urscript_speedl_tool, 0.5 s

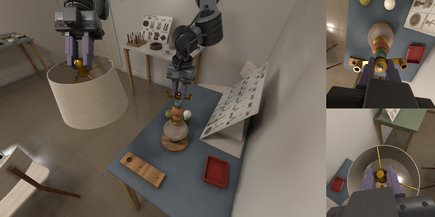R -209 168 348, 4 69 -72, -100 -1 -6, 26. L 66 360 471, 0 100 0, 89 0 -46, 26. Base. Camera 1428, 0 68 73, 100 0 0

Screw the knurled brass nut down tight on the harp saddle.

speedl(in_tool([0.000, 0.000, 0.000, 0.00, 0.00, 0.00]), a=5) # right
rq_move(214) # right
speedl(in_tool([-0.001, -0.001, 0.000, 0.00, 0.00, -0.29]), a=5) # left
rq_move(153) # left
set_base([0.000, 0.000, 0.000])
